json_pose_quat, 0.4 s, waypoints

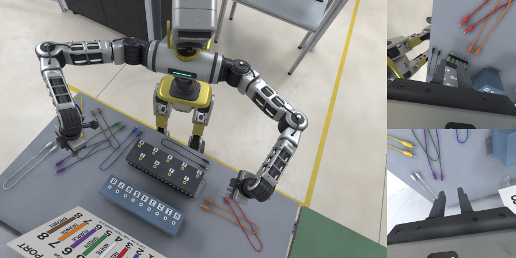R 470 -361 221, 23 -25 -94, 53 85 -9, 28. L 467 286 201, -23 -23 -95, 96 -19 -19, 25. Base. Camera 717 92 1102, -46 0 -89, -19 98 9
{"right": {"position": [0.470, -0.361, 0.221], "rotation": [0.145, 0.263, 0.950, -0.089], "gripper": 0.028}, "left": {"position": [0.467, 0.286, 0.201], "rotation": [0.011, 0.754, 0.636, -0.164], "gripper": 0.025}, "base": [0.000, 0.000, 0.000]}

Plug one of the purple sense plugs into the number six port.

{"right": {"position": [0.496, -0.438, 0.142], "rotation": [0.207, 0.348, 0.909, -0.101], "gripper": 0.025}, "left": {"position": [0.488, 0.310, 0.106], "rotation": [0.071, 0.888, 0.411, -0.194]}}
